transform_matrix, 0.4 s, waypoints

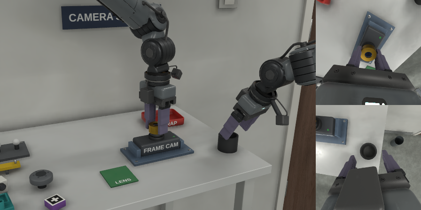R 272 -179 870, 48 14 -87, 28 -96 0, 80. L 365 18 876, 0 0 -100, -97 -25 0, 41. Base. Camera -474 452 1270, 84 -44 -33, -46 -89 2
right matrix: 0.831 0.284 0.478 0.272 0.246 -0.959 0.142 -0.179 0.499 -0.001 -0.867 0.870; gripper: 0.080
left matrix: 0.252 -0.968 0.000 0.365 -0.968 -0.252 0.002 0.018 -0.002 0.000 -1.000 0.876; gripper: 0.041
base: 0.000 0.000 0.000

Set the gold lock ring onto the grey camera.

right matrix: 0.831 0.284 0.478 0.272 0.246 -0.959 0.142 -0.179 0.499 -0.001 -0.867 0.869
left matrix: 0.255 -0.967 -0.001 0.365 -0.967 -0.255 0.002 0.018 -0.002 0.000 -1.000 0.876; gripper: 0.053
